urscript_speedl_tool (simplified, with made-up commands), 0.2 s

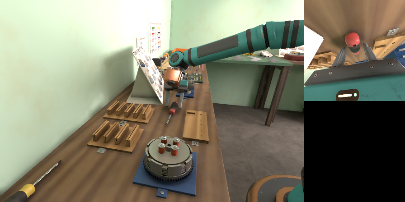R 108 351 776, -14 83 -54, 97 0 -24, 52. Camera 371, 0 39 92, 100 -1 0

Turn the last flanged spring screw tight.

speedl(in_tool([-0.091, -0.001, -0.134, 0.00, 0.00, 0.00]), a=5)
rq_move(92)
